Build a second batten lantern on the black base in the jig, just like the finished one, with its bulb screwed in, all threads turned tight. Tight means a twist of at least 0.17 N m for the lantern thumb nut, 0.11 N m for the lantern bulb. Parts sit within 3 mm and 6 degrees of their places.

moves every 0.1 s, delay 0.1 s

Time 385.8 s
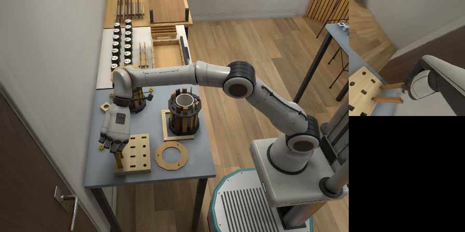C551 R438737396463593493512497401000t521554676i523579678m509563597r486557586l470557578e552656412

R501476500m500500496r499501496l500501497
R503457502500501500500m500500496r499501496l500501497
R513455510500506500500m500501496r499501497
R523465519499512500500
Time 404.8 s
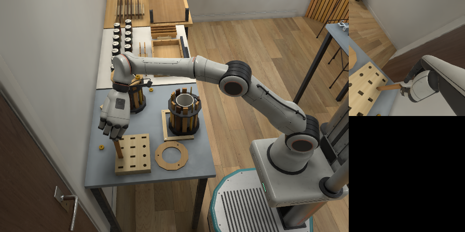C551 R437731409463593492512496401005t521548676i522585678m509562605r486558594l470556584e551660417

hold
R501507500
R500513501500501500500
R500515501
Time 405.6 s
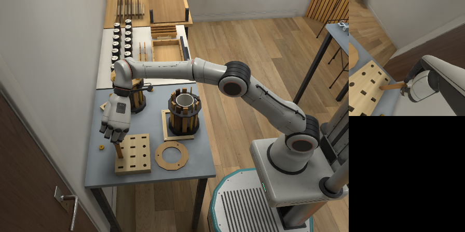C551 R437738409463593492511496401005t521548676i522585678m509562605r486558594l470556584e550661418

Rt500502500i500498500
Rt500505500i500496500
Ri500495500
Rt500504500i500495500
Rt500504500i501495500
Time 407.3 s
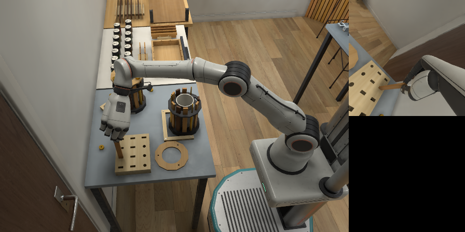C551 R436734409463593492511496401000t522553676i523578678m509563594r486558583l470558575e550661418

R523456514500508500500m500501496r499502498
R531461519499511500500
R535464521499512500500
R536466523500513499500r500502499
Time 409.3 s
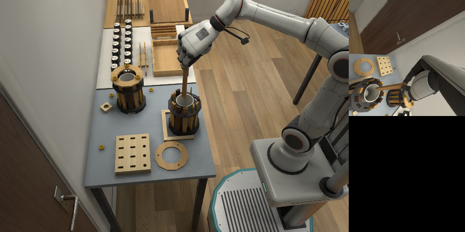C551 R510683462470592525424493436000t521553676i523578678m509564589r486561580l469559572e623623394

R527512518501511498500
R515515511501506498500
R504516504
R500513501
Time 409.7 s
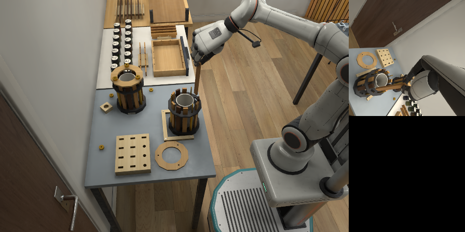C551 R525688472476593529413493452000t521553676i523578678m509564589r486561580l469559572e626623389

R500508500
R500504499
hold
hold
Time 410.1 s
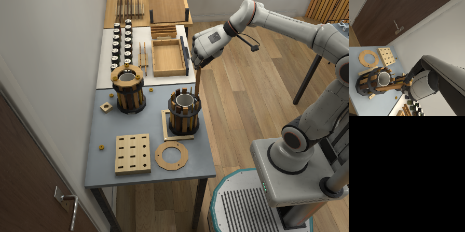C551 R525693473477593530413494452000t521553676i523578678m509564589r486561580l469559572e626623389

R500499500
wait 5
R499500499
hold
hold
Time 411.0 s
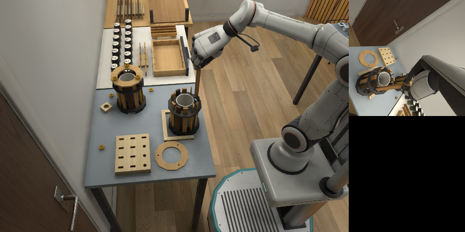C551 R525693473477593530413494451000t521553676i523578678m509564589r486561580l469559572e626623390

hold
R501504501
R501509501t502512497i501491497
R501510501
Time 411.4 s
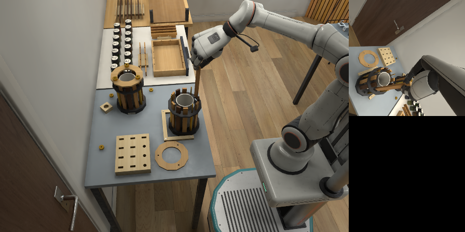C551 R525693473477593530413494451000t521553676i523578678m509564589r486561580l469559572e626623390

R500509500
R500509499
R500509499
R501507500
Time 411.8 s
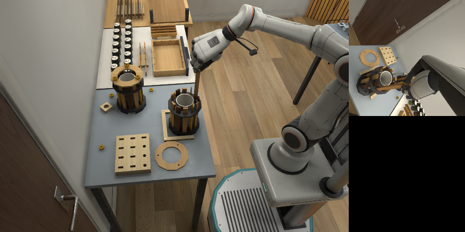C551 R525698473477593530413494452000t521554676i523579678m509564589r486561580l469559572e625623390

R500504500
hold
hold
hold
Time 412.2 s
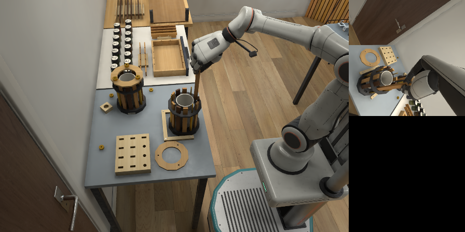C551 R525699473477593530413494451000t522554676i523579678m509564589r486561580l469559572e625623390

R500494500
R500486500500501500500
R501481500
R501483499
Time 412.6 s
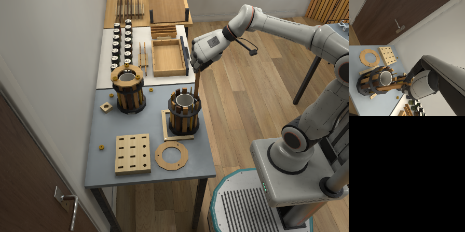C551 R525696473477593530412494452000t522554676i523579678m509564589r486561580l469559572e626623390

R500492500
R500501500
R500503500
hold
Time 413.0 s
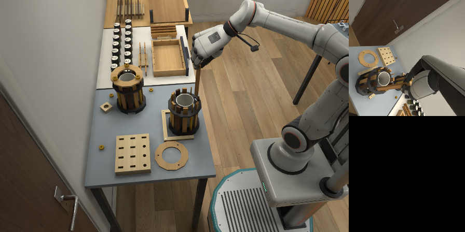C551 R525693473478593530412494452000t522554676i523579678m509564589r486561580l469559572e626623389

hold
hold
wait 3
R500507499500499500500
R500513499500498500500
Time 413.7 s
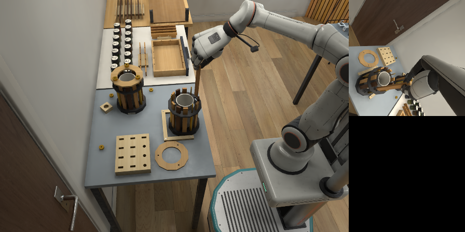C551 R525693473477593530412494452000t522554676i523579678m509564589r486561580l469559572e626623389

R500513500
R501510500
R501509500
R500509499
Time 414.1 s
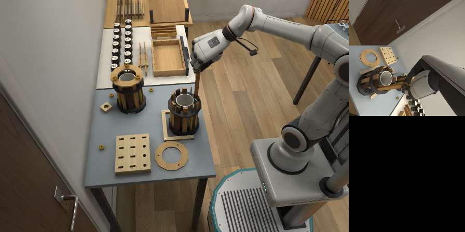C551 R525698473477593530413494451000t522554676i523579678m509564589r486561580l469559572e625623390

R500506500
hold
hold
hold
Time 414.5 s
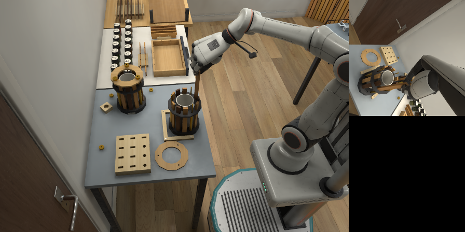C551 R525701473477593530413494451000t522554676i523579678m509564589r486561580l469559572e625623391

hold
R500517498
R499535498501499500500
R499543499
R500541499
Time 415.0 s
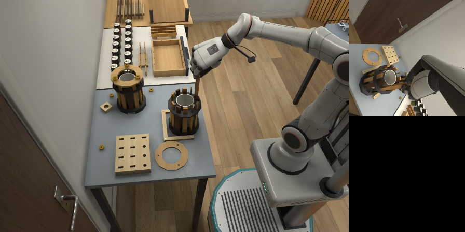C551 R525708472477593530413495450000t522554676i523579678m509564589r486561580l469559572e624623392

R501539499
R501536499
R501529499
R501519500
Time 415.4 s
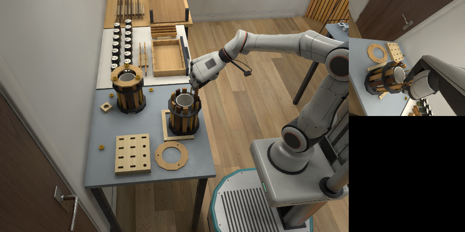C551 R525726472477593530414495450000t522554676i523579678m509564589r486561580l469559572e621623397

R501509500
hold
hold
hold
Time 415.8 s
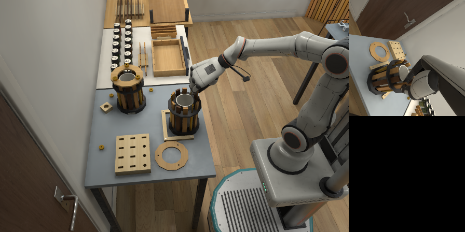C551 R525731472477593530414495450000t522554676i523579678m509564589r486561580l469559572e619623399

hold
R499502499
R499505499
R500506499
R500504500
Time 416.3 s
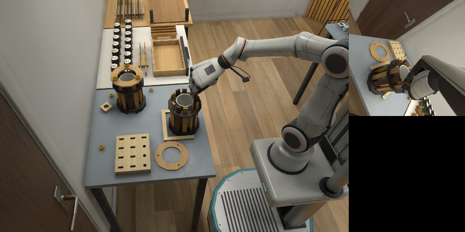C551 R525732472477592530414495450000t522554676i523579678m509564589r486561580l469559572e619623399

R500503500
R500503500
R501504499
R500504499
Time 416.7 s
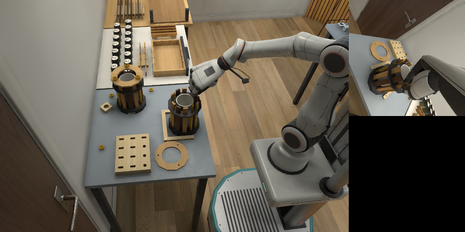C551 R525734472477593530414495450000t522554676i523579678m509564589r486561580l469559572e618623400

R500503500
hold
hold
hold
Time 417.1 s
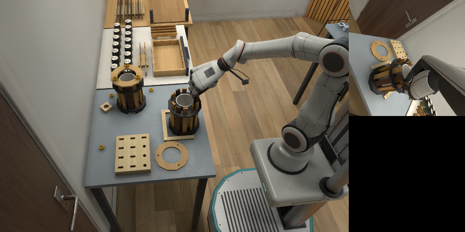C551 R525735472477592530414495450000t522554676i523579678m509564589r486561580l469559572e618623401

hold
R500501499t501508497i501492497
Rt500503499i500497499
Rt500499500i500501500
Rt500499500i500502500
Rt500499500i500502500
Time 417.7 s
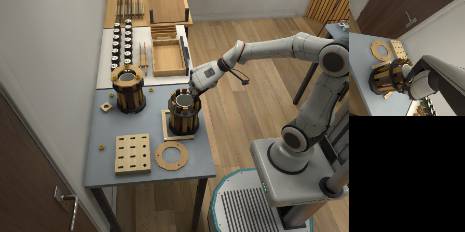C551 R525736472477592530414495450000t521552676i523580678m509564589r486561580l469559572e618623401

Rt500498500i499503500
Rt500497500i499504500
Ri499505500
hold
